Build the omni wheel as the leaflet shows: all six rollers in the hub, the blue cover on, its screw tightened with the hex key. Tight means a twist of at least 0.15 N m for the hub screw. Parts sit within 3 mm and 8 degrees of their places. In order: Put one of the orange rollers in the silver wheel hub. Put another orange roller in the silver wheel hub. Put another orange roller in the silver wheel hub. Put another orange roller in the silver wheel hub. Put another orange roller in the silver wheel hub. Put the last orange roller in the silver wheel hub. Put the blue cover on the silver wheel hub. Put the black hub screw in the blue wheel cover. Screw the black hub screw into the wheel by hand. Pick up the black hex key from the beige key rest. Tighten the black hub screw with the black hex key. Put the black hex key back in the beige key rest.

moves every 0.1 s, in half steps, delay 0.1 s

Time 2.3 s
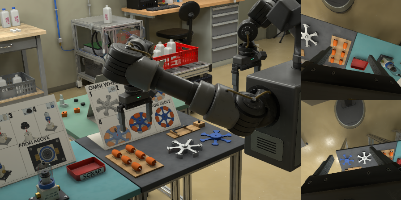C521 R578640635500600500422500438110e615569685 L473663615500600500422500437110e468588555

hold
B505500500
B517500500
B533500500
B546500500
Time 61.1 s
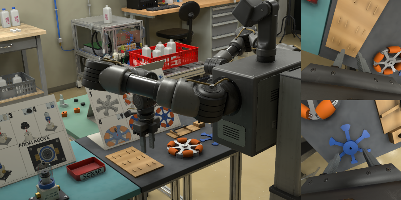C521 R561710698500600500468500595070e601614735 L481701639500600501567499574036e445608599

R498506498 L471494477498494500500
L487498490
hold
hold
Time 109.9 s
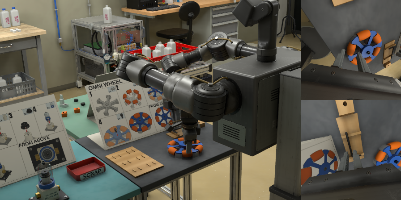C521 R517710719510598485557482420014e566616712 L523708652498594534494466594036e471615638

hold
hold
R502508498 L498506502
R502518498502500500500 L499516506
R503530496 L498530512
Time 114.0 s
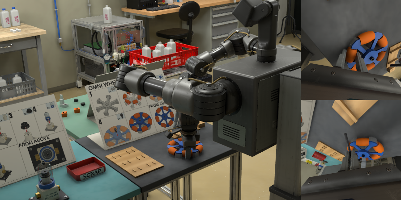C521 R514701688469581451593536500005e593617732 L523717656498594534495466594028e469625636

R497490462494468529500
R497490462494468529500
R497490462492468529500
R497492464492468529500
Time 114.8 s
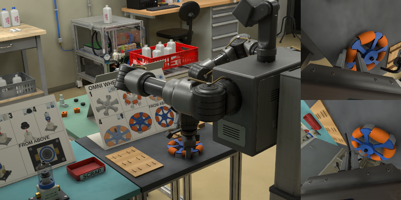C521 R513697674466563430565569531005e595624733 L523717656498594534495466594028e469625636

R501496490494468529500
R501496494493468527500
R504496498493468527500
R504496498494468529500
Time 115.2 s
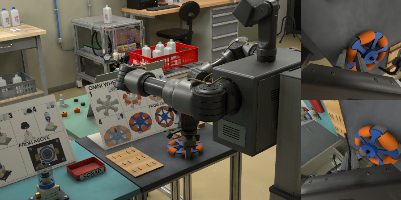C521 R513697672471554421543581539005e593628733 L523717656498594534495466594028e469625636

R504498498494470529500
R503504496493472527500
R504510498495474523500
R502516498496482517500
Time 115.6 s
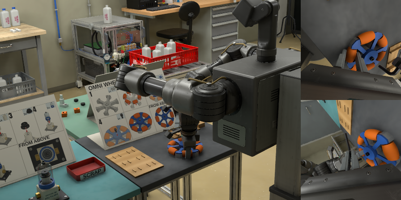C521 R514696672478546414519589542005e590630731 L523717656498594534495466594028e469625636

R500516500497490508500
R502512498
hold
hold
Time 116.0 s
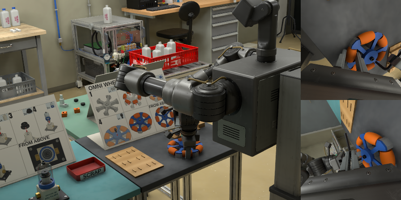C521 R514699671483542411508591541005e588633729 L523717656498594534495466594028e469625636

R500500500502500500500
hold
hold
hold
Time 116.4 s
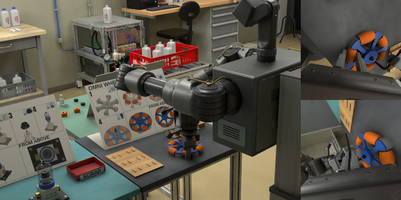C521 R514699671483543411508590542005e587633729 L523717656498594534495466594028e469625636

R500502500500502502500
R500504500500504502500
R500506500500506502500
R500506500500506502500
R500508498
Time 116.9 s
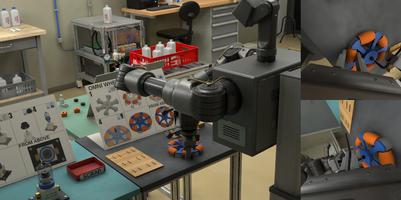C521 R514700671481543412508590542005e589633730 L523717656498594534495466594028e469625636

R500508498
R500508500
R500508500
hold
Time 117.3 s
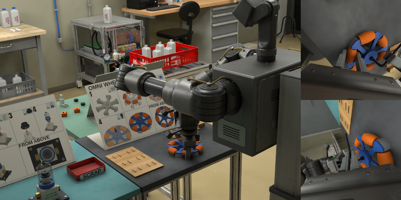C521 R514701671479543412508590542005e589635730 L523717656498594534495466594028e469625636

R500504500502500502500
hold
hold
R500500502500506500500
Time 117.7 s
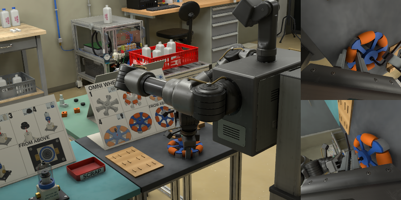C521 R514702671479543412508590543005e589635730 L523717656498594534495466594028e469625636

R501500504500514500500
R501500508500526500500e545504520
R501498510500536500500e556506525
R502498512500542500500
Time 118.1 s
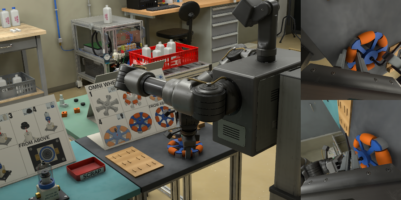C521 R514702672472543414512590542005e593635732 L523717656498594534495466594028e469625636

R504498512498544500500
R504498512498542500500
R505500511500542500500
R505500509500542500500
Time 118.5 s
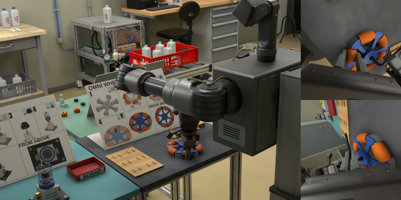C521 R515702674448543426523590536005e606638736 L523717656498594534495466594028e469625636

R507500509500542500500
R507500509498542500500e543518507
R509500509498542500500
R509500509498544498500
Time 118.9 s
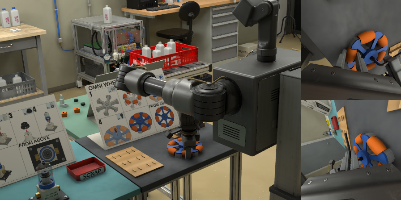C521 R516702676429543444532590529005e616642738 L523717656498594534495466594028e469625636

R509500507500542498500
R511500507500542498500
R511500507500542500500
R511500505498538500500
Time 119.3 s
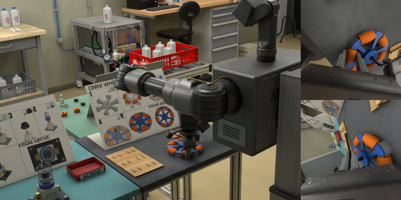C521 R517702677417543466539590519005e621648738 L523717656498594534495466594028e469625636

R508500503498532500500
R506500503500528500500
R506500503500528500500e496538486
R506500501498528500500
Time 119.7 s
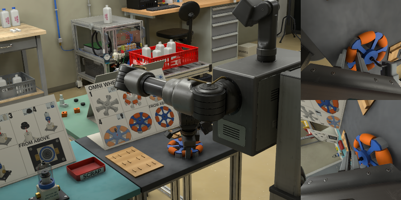C521 R519702678411543485542590510005e623656736 L523717656498594534495466594028e469625636

R506500501498528500500
R506500501498528500500
R508500501498526500500
R506500501496522501500
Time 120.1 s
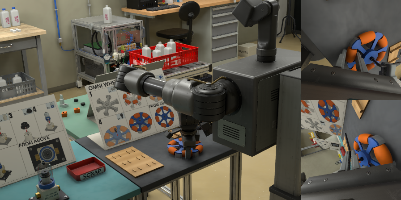C521 R520702679410543501543590503006e623665732 L523717656499594534496466594028e469625636

R506500501496516501500
R504500499496510501500
R502500500
hold
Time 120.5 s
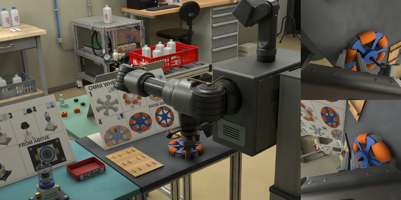C521 R521702679410543510543590499006e623674728 L523717656499594534496466594028e469625636

hold
hold
R498498498498496502500
R496498499498488500500
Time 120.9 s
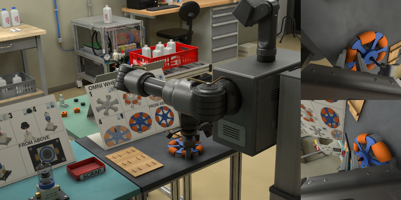C521 R521702679410543510543590498006e623674728 L523717656499594534496466594028e469625636

R494498499498482500500
R496498499500482500500
R498494498500488500500
R500488498
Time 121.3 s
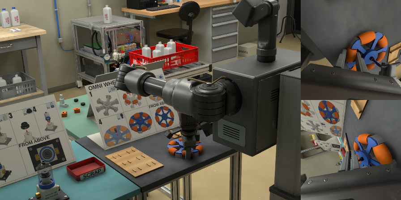C521 R520702679410543500543590502005e623665732 L523717656498594534495466594028e469625636

R502478500e489468511
R502474500500500498500
R500480500495504493500
R500492500492510483500 L500500500500500500515
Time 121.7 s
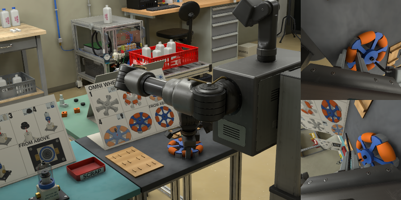C521 R520698679410544499544590502005e622660734 L523717656498594534495466594028e469625636

R502502500489514475500 L500500500500500500508
R502504500488516471500
R504508503486518470500 L500496498
R505508509486520468500 L499490496
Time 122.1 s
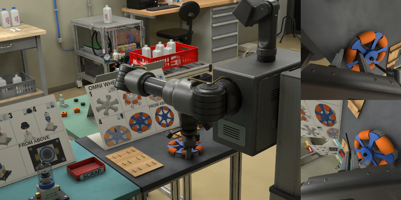C521 R520698678417556503556582491005e609642737 L523717656498594534495466594043e469625636

R504510518486520466500 L501478492
R504512528487522463500 L502464486
R503512536485522462500e439392449 L498454484
R502512544485524462500e463418460 L494454481498504500500
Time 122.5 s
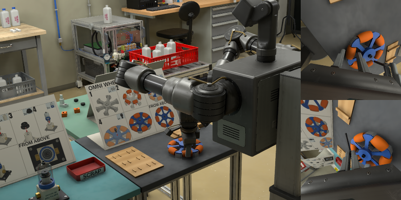C521 R521700682432573506570567475005e589614729 L523712654498594534495466594036e470621637

R498512547483522464500e483448476 L479464480494510503500
R496514547483522464500e492466485 L465476480492518503500
R496514549483522464500e493480489 L447486479488524504500
R496512549483522464500e491486489 L430490475484530504500
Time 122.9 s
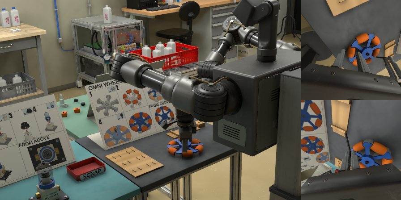C521 R521703691452588506579546458005e584602724 L518705650499595531503469595036e466613632

R496510547484522466500e489492489 L418488470483536506500
R498510545484520466500 L413488469483538506500
R498512547484520466500 L413488469483540506500e445486400
R498512547484520466500 L411488469483540506500e456482407
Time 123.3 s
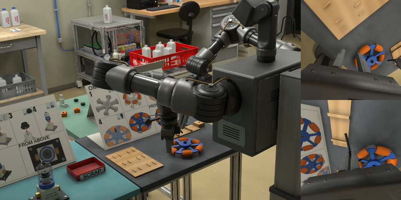C521 R520705700475597501579521443005e582600722 L503703645502598520526480594036e451612613

R498512547483522464500 L411488469481542506500
R498510547485522464500e461532479 L411490469481540506500
R498508545486522466500e457538475 L420488472483536506500
R499508540484522466500e447546466 L430490475484532504500
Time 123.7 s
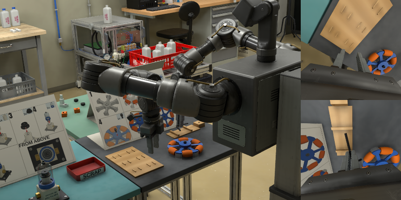C521 R520707709497600492572496431005e576604719 L486701639502600508551493586036e444609597

R501510536484520466500e440554457 L447492481488524504500
R501516526486520468500 L464494486492516503500
R500522516489516473500 L479496493496510502500
R499520508494510485500 L490498497
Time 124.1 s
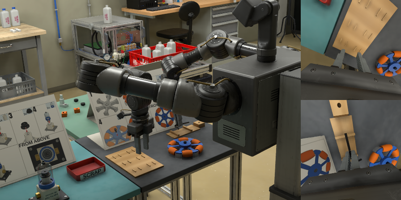C521 R520710715517596480559474424005e565614711 L476700635500600501563499578036e443607591

R499514504497504492500
hold
R502504502500500500500
hold
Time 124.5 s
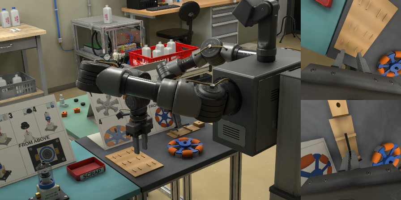C521 R519712716522595477555469423005e559620704 L475700635500600500564500577036e442607590

hold
hold
R500502500502500498500
R502506500503498496500
R502514500505496493500
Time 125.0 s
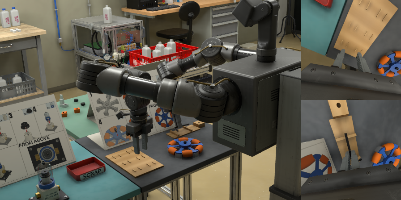C521 R520713716522595478555469422005e559620704 L476700635500600500564500577036e442607590

R502518500505496493500
R500518500
R500512500500500498514
R500508500500500500508
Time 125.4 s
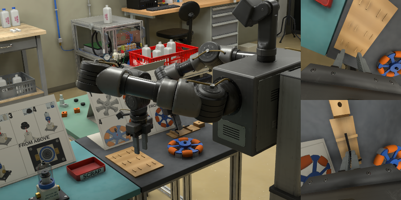C521 R520715716526595481555469423005e556623700 L475700635500600500564500577036e442607590

hold
hold
R500496502
R498486502
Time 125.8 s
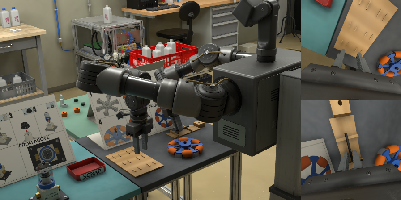C521 R520717716526595481555469423013e555625700 L476700635500600500564500577036e442607590

R497472504
R504454503
R518442500500500500540
R543436492500500500540
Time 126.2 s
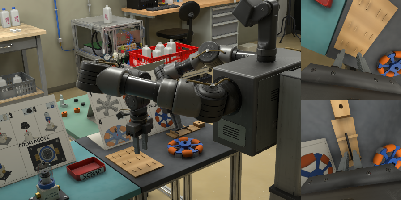C521 R519712716526595481555469423013e556621700 L475700635500600500564500577036e442607590

R563438486500500500540
R570440483500500500540
R566446481
R549460486
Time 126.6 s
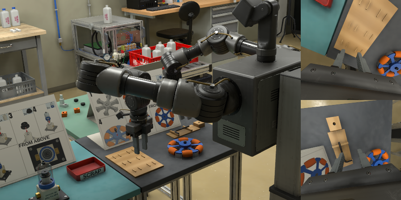C521 R529700714526595482556470423049e568607712 L476700635500600500564500577036e442607590

R533474490
R515488494
hold
R502500500
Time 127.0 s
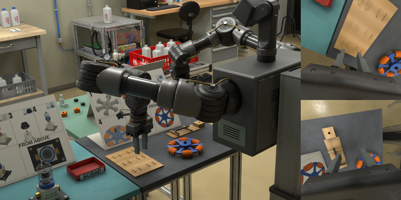C521 R536694712526595482556470423060e575602718 L476700635500600500564500577036e442607590

hold
hold
hold
hold
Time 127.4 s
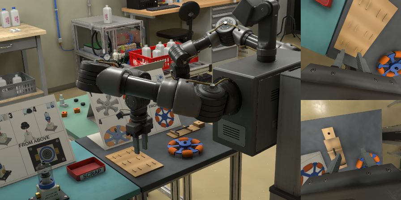C521 R537694712526595481556469423060e575602718 L476700635500600500564500577036e442607590

hold
hold
hold
hold
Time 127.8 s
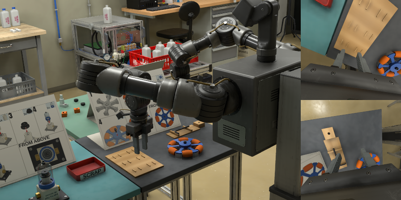C521 R537694712526595481555469423060e575602718 L476700635500600500564500577036e442607590

done
